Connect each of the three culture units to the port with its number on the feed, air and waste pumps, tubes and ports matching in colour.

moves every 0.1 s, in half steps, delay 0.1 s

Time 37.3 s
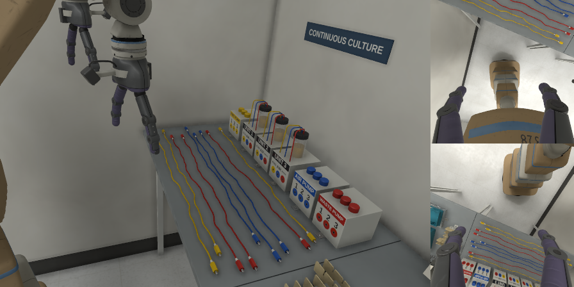C527 R464566392500600500432500573126t500426646i500574647e461489336 L420549447500600500568500427126t500575646i500426647e357483444

R496498500 L496498500
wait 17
R497496499500504500500t500501500i500499500 L496498500500494500500t500499500i500501500
R497496499500524500500t500512500i500488500 L496498500500458500500t500488500i500512500
R496496502500546500500 L497498499500420500500i500512500
R496498502500558500500t500510499i500490499 L497498499500400500500t500490500i500511500
R496500502500560500500t500507499i500490499 L496498500500394500500t500493500i500511500
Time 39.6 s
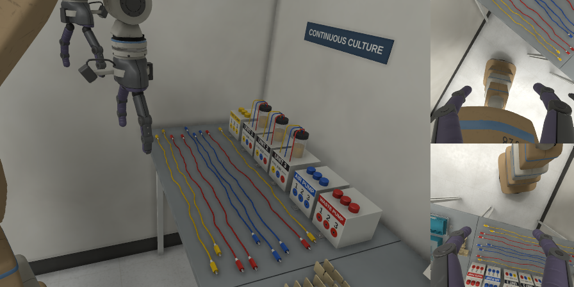C527 R464565392500600500448500586109t500437646i500562647e462489337 L420549447500600500590500457109t500563646i500437647e358484445

R502510504500544500500t500506500i500489500 L496498500500394500500t500494500i500511500
R506522508498528501500t500506500i500488500 L496500500502394499500t500495500i500511500e513508499
R513538518499524503500t500506500i500488498 L496500500502396499500t500494499i500511499e505504498
R518552525500528504500t500507500i500488494 L496498500500394500500t500493500i500511495e503502497
R523562527500532504500t500508500i500487488 L496498502500396500500t500492500i500512490e503502497
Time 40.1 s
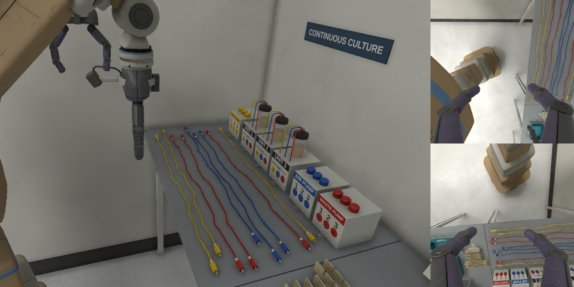C527 R466572395498600499480500598082t500447646i500545645e465492340 L420549447500600500588500547083t500553646i500454646e361486445

R526566528501536506500t500508499i500487486 L496498500500394500500t500492499i500513485e503502497
R525568526501538506500t500508496i500489490 L495498498500394500500t500492496i500511488e504502498
R523568527502536504500t500508492i500490495 L496498500500394500500t500492493i500510494e504504498
R524568529502536504500t500509490i500491499 L496498500500392500500t500492490i500510498e506504499
R524566529502536505500t500512488i500495500 L494500501500394500500t500488488i500505500e504504500
